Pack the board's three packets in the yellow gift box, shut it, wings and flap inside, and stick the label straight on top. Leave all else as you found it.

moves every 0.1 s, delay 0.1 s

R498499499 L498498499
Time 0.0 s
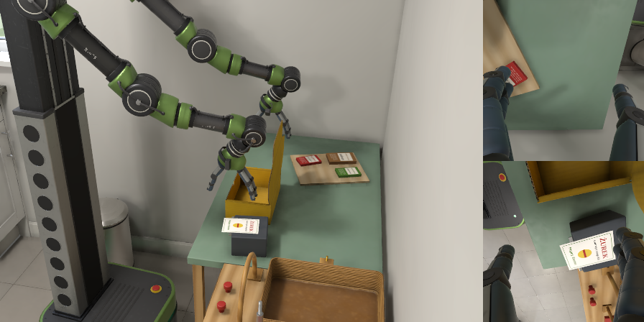C529 R495735629500600500595500470126t500425646i512574647m488574647e430651625 L531735737500600500405500530127t500575645i512426647m488426647e466648731

R499499497500502499500 L499499500500499498500
R501499494501504497500t500501500i500499500m500499500 L501500501499496496500t500499500i500501500m500501500
R503499490502507494500t500503501i500498501m500498501 L503502503498493493500t500497501i500502501m500502501
R505500485502510491500t500507503i500495502m500495502 L505503504497490490500t500493503i500505502m500505502
R506499481503514489500t500503501i500498501m500498501 L507504504497487488500t500498501i500502501m500502501
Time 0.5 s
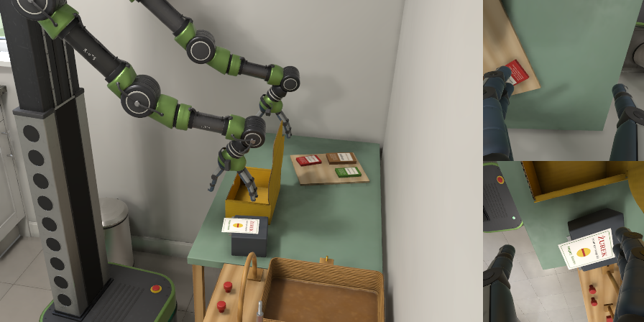C529 R496735627504600501594497466126t500427646i512572647m488572647e427653623 L532736738505600499403505525127t500573646i512427647m488427647e463650733

R505499476503517488500t500509503i500493502m500493502 L508504505496484486500t500494502i500505502m500505502
R504496473504519487500t500498499i500501499m500501499 L507503507496482485500t500500499i500501500m500501500
R501494471505520487500t500509502i500493502m500493502 L505502508495481485500t500490503i500508502m500508502
R498491469505521487500t500497497i500501498m500501498 L503499508494480485500t500503499i500497499m500497499
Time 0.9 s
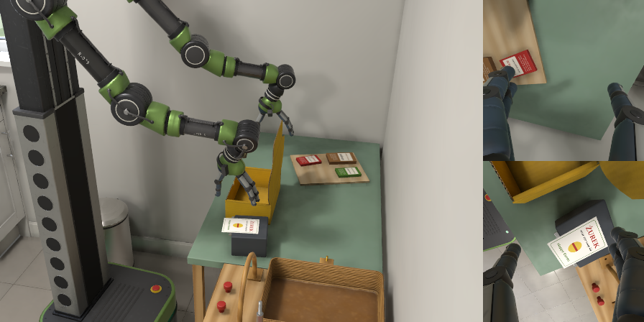C529 R499734618519598503583486446119t500433648i512568648m488568648e419659619 L535738740522598497403522505119t500568648i512432649m488432649e456656735

R495488469506521488500t500504501i500497501m500497501 L500497508493479486500t500492502i500505501m500505501
R492486469506521488500t500513502i500490502m500490502 L498494508493479487500t500504497i500498498m500498498
R489483470506521488500t500499499i500501499m500501499 L496492508493478488500t500497501i500503501m500503501
R487481471506522488500t500506500i500495500m500495500 L494490508492478488500t500487502i500510502m500510502
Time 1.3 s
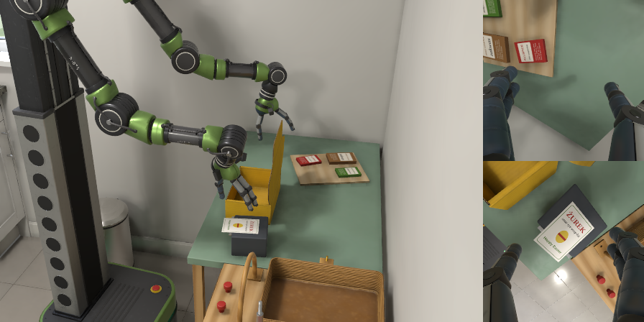C529 R498731610531595504568481429104t500441649i512562650m488562650e408665615 L536737742535594497408534484115t500565648i512434648m488434648e446662737

R484478471507522488500t500492496i500505497m500505497 L492488508492478489500t500502499i500499499m500499499
R482475472508521488500t500497497i500501498m500501498 L489486507491478490500t500495500i500504500m500504500
R479472473508521488500t500497499i500502499m500502499 L488484507490478490500t500509496i500494497m500494497
R476470475508521488500t500512501i500492501m500492501 L486481506489478490500t500504497i500498498m500498498
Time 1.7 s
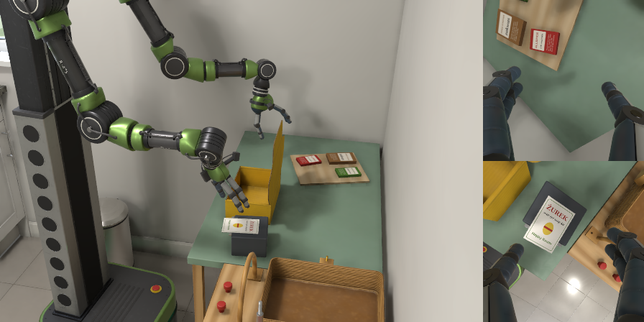C529 R494724600543590503546480414111t500436646i512564647m488564647e395670614 L534733745547588500420542458107t500561648i512438649m488438649e435668738

R474467476508521489500t500503500i500499500m500499500 L484479506489479491500t500498500i500502500m500502500
R471464479508520488500t500511501i500492501m500492501 L482477505489479492500t500483502i500512502m500512502
R469460481508520488500t500497499i500500499m500500499 L481476504488479492500t500499500i500501500m500501500
R466457483509519488500t500498499i500499499m500499499 L479474503487479492500t500493500i500505500m500505500
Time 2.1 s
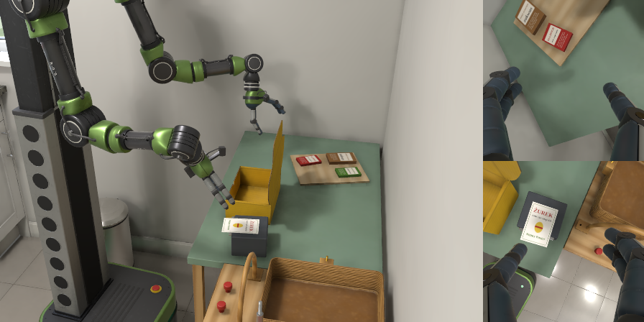C529 R487713592555584499523484404097t500444647i512559648m488559648e383673617 L529726747555583502437543436097t500555648i512442649m488442649e424671737

R464455486509519488500t500499499 L477471502486480493500t500507498i500497498m500497498
R464455489509518488500t500511500i500494501m500494501 L474468501485480493500t500499499i500499499m500499499
R466457493508516489500t500503500i500498500m500498500 L473466499485481494500t500490499i500507500m500507500
R471463495507513490500t500509500i500492500m500492500 L471464498484481494500t500502499i500499499m500499499
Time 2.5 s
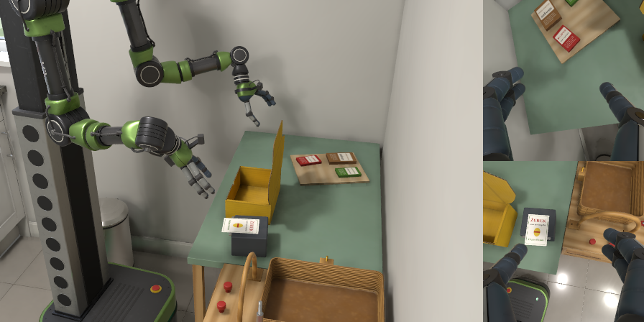C529 R475697587566575494498494400090t500448646i512556648m488556648e371674623 L521716747562578503460535415097t500555647i512442648m488442648e411674734

R477470497505510492500t500495499i500500499m500500499 L470462495483481494500t500495500i500506500m500506500
R484479498504507494500t500495499 L468460494482482494500t500506499i500498499m500498499
L466457491482483495500t500503499
L467457490482485495500i500499499m500499499
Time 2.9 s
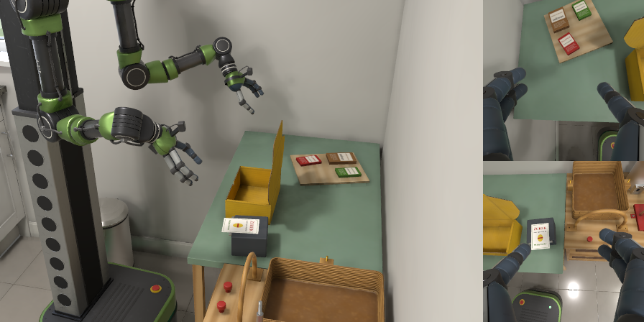C529 R469689586570571492489500401093t500445646i512555647m488555647e365674627 L513705746566575502478522405094t500555646i512444647m488444647e399674730

L468459490484487496500t500501500
Ri500501500m500501500 L473465491486489496500t500497500i500501500m500501500
L478472493489492497500t500499500
L485481495492494498500
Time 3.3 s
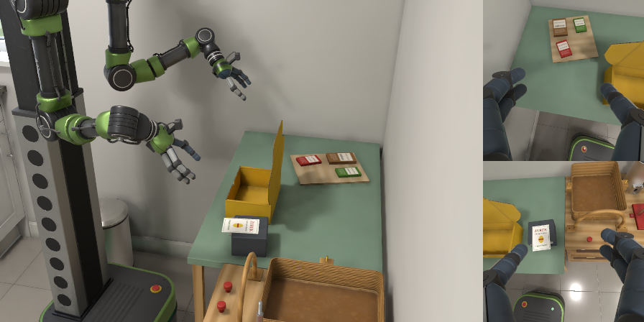C529 R469688586570570492488500401095t500443645i512556647m488556647e365674628 L502691742570572499494504400095t500556646i512444647m488444647e389674726

L491489497t500501500
hold
hold
hold
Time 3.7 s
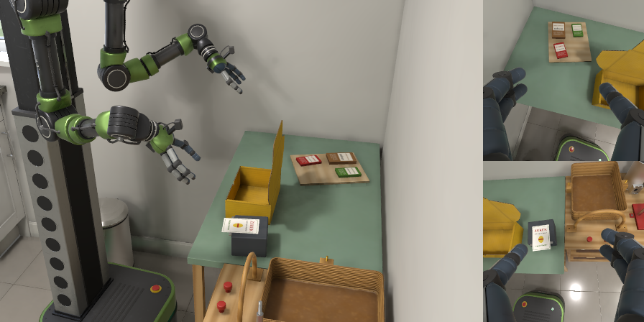C529 R469689586570571492488500401095t500443645i512556647m488556647e365674628 L500688741570571498497500400096t500557646i512444647m488444647e387673724

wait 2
R498499501 L498499501
R497499501
L498499501
R498499500
hold
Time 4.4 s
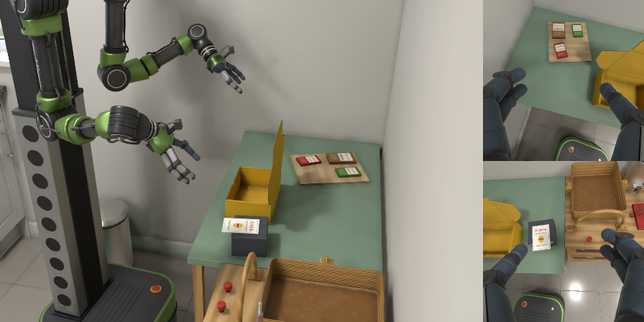C529 R468688586570570492488500401095t500443645i512556647m488556647e365674628 L500688741570571498497500400096t500557646i512444647m488444647e387673724

hold
B501501500
B507507499
B517517499
B527528498
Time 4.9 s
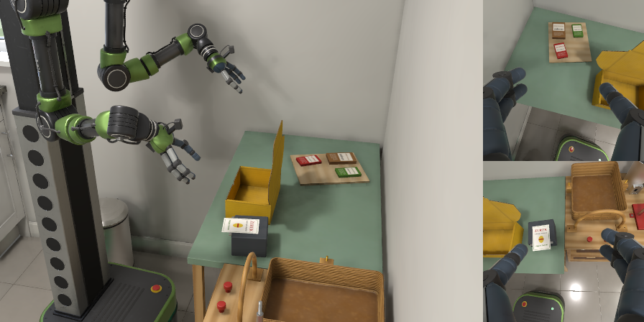C529 R469688586571570492488501401095t500443645i512556647m488556647e369674630 L501687741571571498497500400096t500557646i512444647m488444647e391673726

R506500504499500501500 B535536497
B540541497
B541541497
R500500500 B537538497
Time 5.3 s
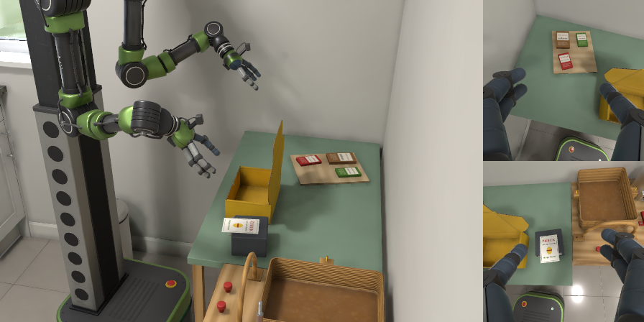C529 R492688598570571491487500401095t500443645i512556647m488556647e388674640 L525689753570571497496500400096t500557646i512444647m488444647e411673737

B530530498
B519520499
B508508499
hold
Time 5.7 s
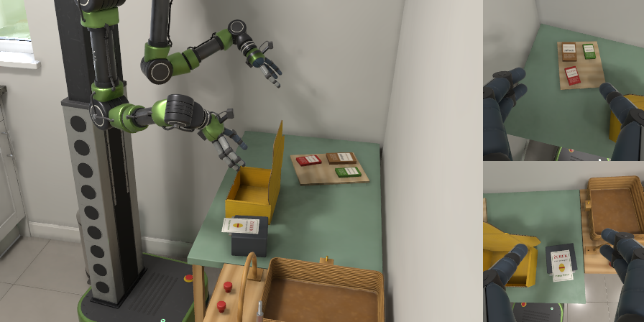C529 R503688604570571490487499401095t500443645i512556647m488556647e399674647 L537689758570571497496500400096t500557646i512444647m488444647e422673742

hold
hold
hold
hold
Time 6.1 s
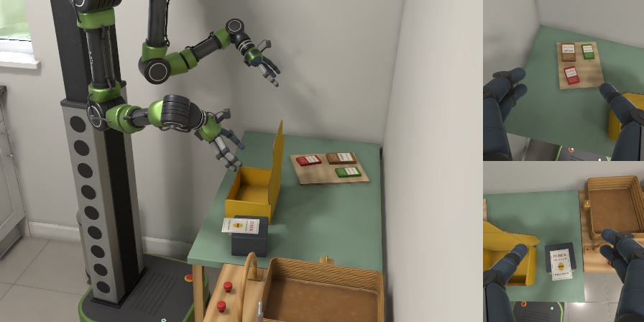C529 R500688602570570491487500401095t500443645i512556647m488556647e399674646 L535688757571571497496500400096t500557646i512444647m488444647e422673742

hold
hold
hold
hold
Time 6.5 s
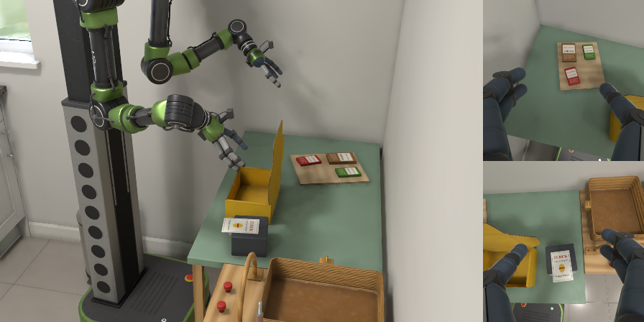C529 R502688603570571490487500401095t500443645i512556647m488556647e399674646 L536688758570571497496500400096t500557646i512444647m488444647e422673743

hold
hold
hold
hold
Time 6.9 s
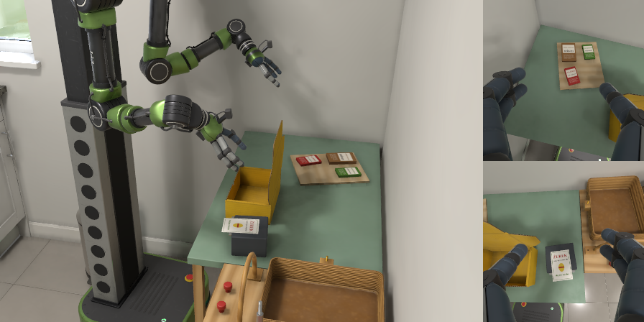C529 R502688603570571491487500401095t500443645i512556647m488556647e399674646 L536688757570571497496500400096t500557646i512444647m488444647e422673743

R499492504500499499500t500503500i500499500m500499500 L507498499500500503500
R498484507501498497500t500508500i500495500m500495500 L516496497500499506500t500501500i500499500m500499500
R498474512502497496500t500503500i500499500m500499500 L529495495500499510500
R500466516502496494500t500511500i500491500m500491500 L540494493500498513500
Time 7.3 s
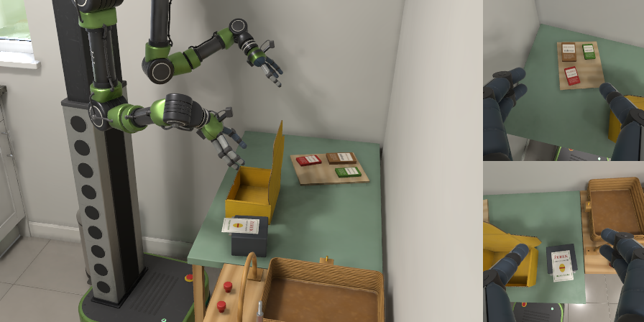C529 R501684605572569492488501401087t500449645i512553647m488553647e399674646 L540688757567575497496500400097t500557646i512444647m488444647e428674746

R501456520503495493500t500501500i500497500m500497500 L551493492500498517500t500501500
R501450523503495492500t500507500i500495500m500495500 L560491490500498520500i500499500m500499500
R500446525504494491500t500517499i500487500m500487500 L565490489500498522500
R499445525504494491500t500502500i500495500m500495500 L567488488501497522500t500501500i500499500m500499500
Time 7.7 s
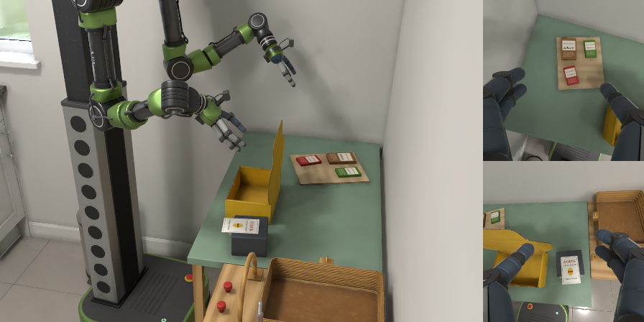C529 R502672611577564497493504400077t500454645i512548647m488548647e400674645 L556686755553585498498499400098t500558646i512443647m488443647e454673754

R499449523504494491500t500499500 L568488488501497523500
R498455520503495492500i500501500m500501500 L568487487501497523500t500501500i500499500m500499500
R499464516503496494500 L567488487500497522500
R499473512502496495500t500499500 L565488488500497521500
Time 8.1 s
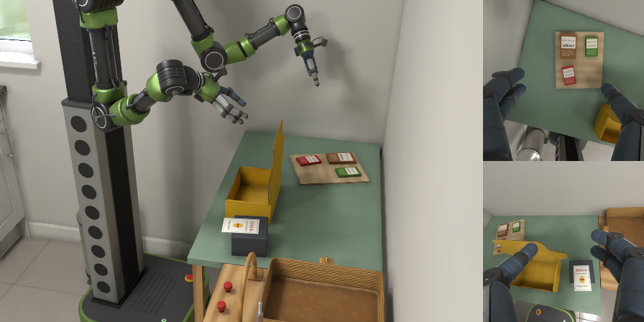C529 R502654619582557505500509400069t500457645i512543647m488543647e402674644 L580683751526597500502499400099t500559646i512443647m488443647e486660757

R499483507 L558490489500498519500
L551491491500498517500t500501500i500499500m500499500
L540493492500499513500
L529494494500499510500
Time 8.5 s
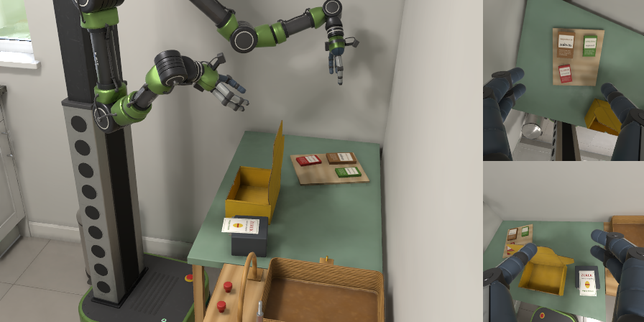C529 R502650620583555508503510401070t500456645i512543647m488543647e404674642 L597681748507600500505499400100t500559646i512442647m488442647e509639757

L517495496
hold
hold
hold
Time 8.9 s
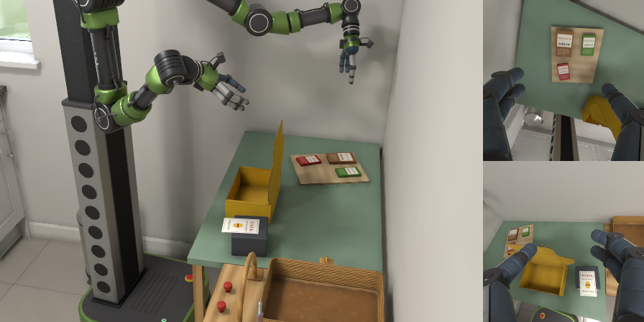C529 R502650621584554508503510401070t500456645i512543647m488543647e404674643 L603680747500600499505499400101t500559646i512442647m488442647e516631757

hold
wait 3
L498499499
hold
hold
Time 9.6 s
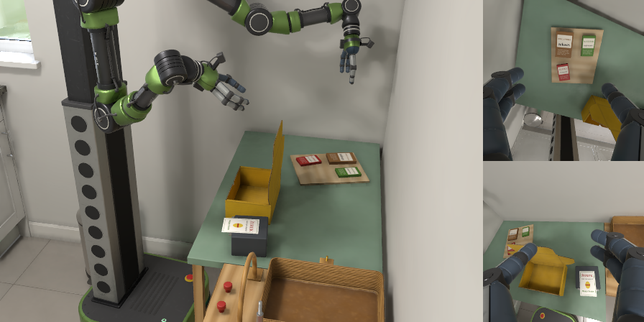C529 R502650621584554508503510401070t500456645i512543647m488543647e404674643 L603680747500600499505499400101t500559646i512442647m488442647e516631757

R498501499 L498500499
R499504499e501504499 L498503500e501502499
R499508500e501509499 L498508500e501507499
R499514500e502515499 L498513500e501513499
R498519500e502521499 L498518500e502518499
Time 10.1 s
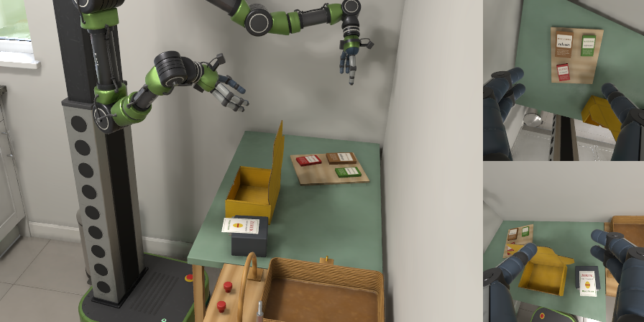C529 R502652620584554508503510401070t500456645i512543647m488543647e403677643 L603682747500600499505499400101t500559646i512442647m488442647e515633757

R498524500e501525499 L498523500e501523499
R498529500e499527501 L498529500e501525499
R499533500e498527502 L498532500e501526499
R499532499e499527501 L498531499e501525499
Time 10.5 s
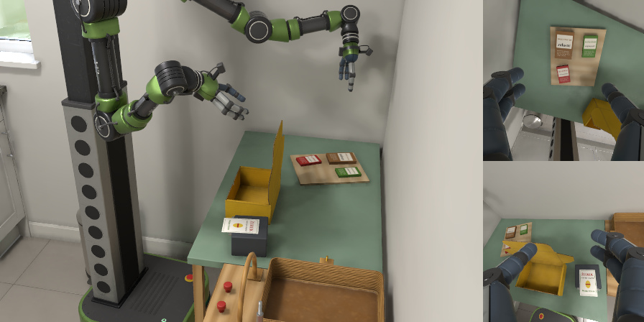C529 R502660621584554508503510401070t500456645i512543647m488543647e403685643 L603690747500600499505499400101t500559646i512442647m488442647e515641757

R499529499e500527500 L499528499e502525499
R498527499e501527499 L499526499e502525499
R498527500e501528499 L499526500e502525499
R498528500e501528499 L498527500e501526499
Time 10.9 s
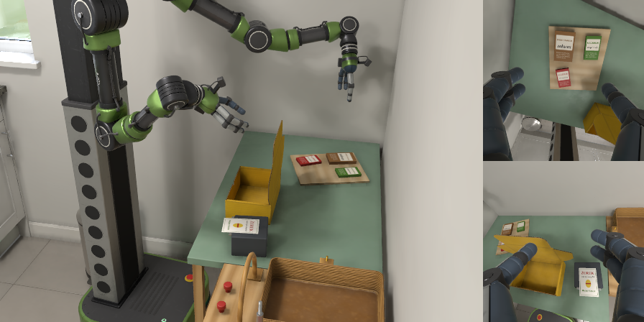C529 R502670620584554508503510401070t500456645i512543647m488543647e403694643 L603700747500600499505499400101t500559646i512442647m488442647e515650757

R499527500e501528499 L498527500e501526499
R499526500e502527499 L498526500e501525499
R499525500e502527498 L499524500e502524499
R498527500e501527499 L499526500e502525499
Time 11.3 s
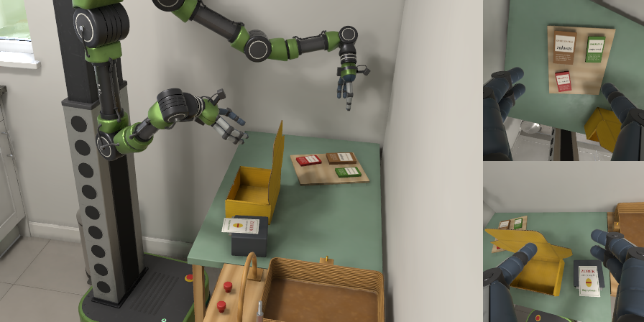C529 R502680620584554508503510401070t500456645i512543647m488543647e403702643 L603710747500600499505499400101t500559646i512442647m488442647e515659757

R498527500e501528499 L499526500e502525499
R498528499e501528499 L498528500e501526499
R499527499e501528499 L498526499e501526499
R499526499e502527499 L498525499e501526499
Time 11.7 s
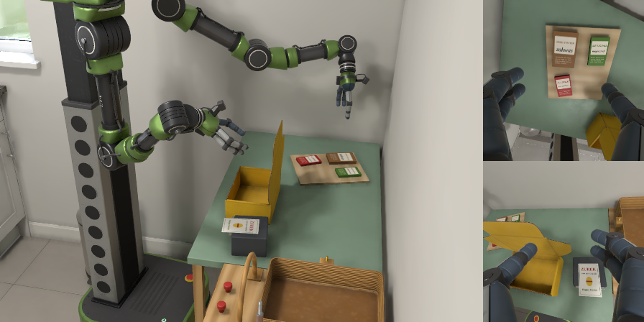C529 R502689620584554508503510401070t500456645i512543647m488543647e403711643 L603719747500600500505499400101t500559646i512442647m488442647e515668757

R499527500e501527499 L498526499e501525499
R499526500e501527499 L498525500e502525499
R499527500e501527499 L499526500e502525499
R499527500e501528499 L499526500e502525499
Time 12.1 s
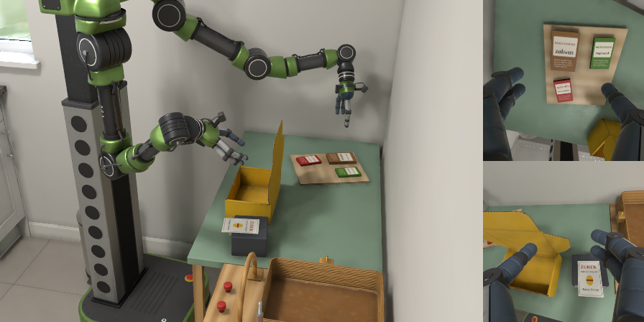C529 R502696620584554508503510401070t500456645i512543647m488543647e403720643 L603726747500600499505499400101t500559646i512442647m488442647e515677757

R498527500e501528499 L499526500e502526499
R498527500e501528499 L498527500e501526499
R498526500e502528499 L498525500e501526499
R499526500e501528499 L498526500e501526499
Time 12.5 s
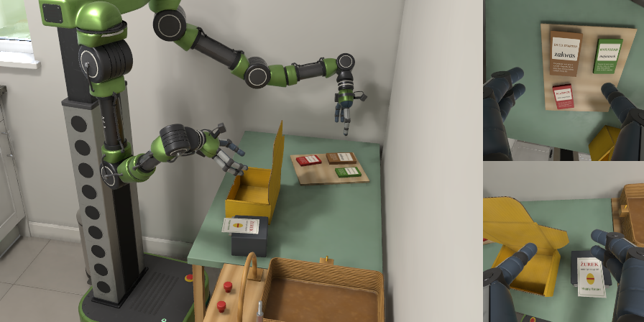C529 R502706621584554508503510401070t500456645i512543647m488543647e403729643 L603736747500600500505500400101t500559646i512442647m488442647e515686757

R499526499e502528499 L499526500e502525499
R499527499e501528499 L499527500e502525499
R499526499e502528498 L499525499e502525499
R499523500e503528497 L499522499e501526499
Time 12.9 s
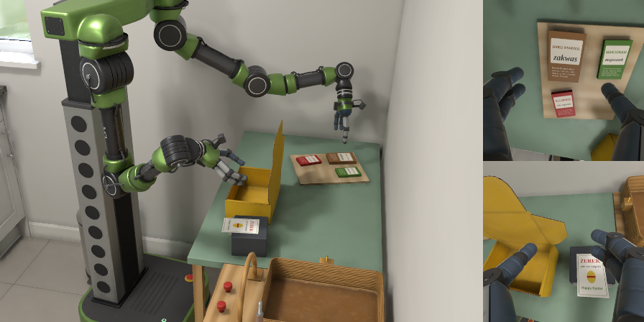C529 R502715620584554508503510401070t500456645i512543647m488543647e403738643 L603745747500600499505499400101t500559646i512442647m488442647e515694757

R499518500e504524496 L498517499e501522499
R499512500e503517497 L498511500e501515499
hold
hold
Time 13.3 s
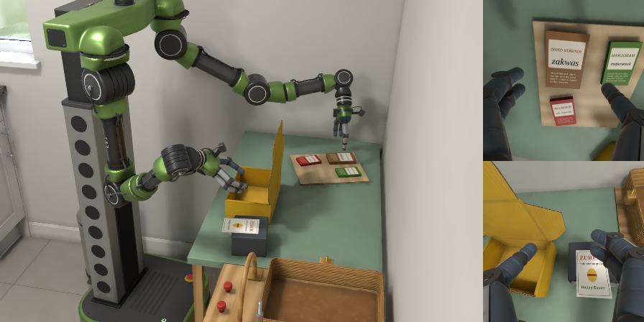C529 R502720620584554508503510401070t500456645i512543647m488543647e404744642 L603750747500600500505500400101t500559646i512442647m488442647e515701757

hold
L498501500
L497508499t500498500i500501500m500501500
L495516499501499500500t500494500i500504500m500504500
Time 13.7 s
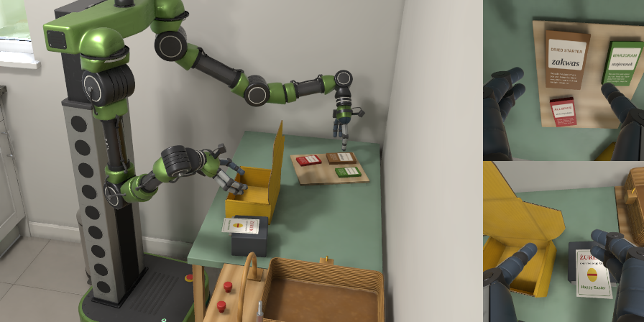C529 R502720620584554508503510401070t500456645i512543647m488543647e404744642 L602750747500600499505499400101t500559646i512442647m488442647e515701757

L492527498t500499500i500501500m500501500
L491534498t500494500i500505500m500505500
L492536499t500502500i500499500m500499500
L494533499t500499500i500502500m500502500
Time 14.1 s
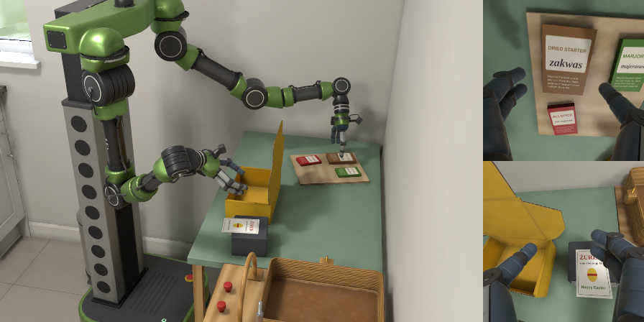C529 R502720620584554508503510401070t500456645i512543647m488543647e404744642 L600760747500600500506500400092t500555646i512445647m488445647e513705756

L496527500t500497500i500502500m500502500
L497521500t500499500i500502500m500502500
L498512500t500496500i500503500m500503500
Lt500501500i500500499m500500499
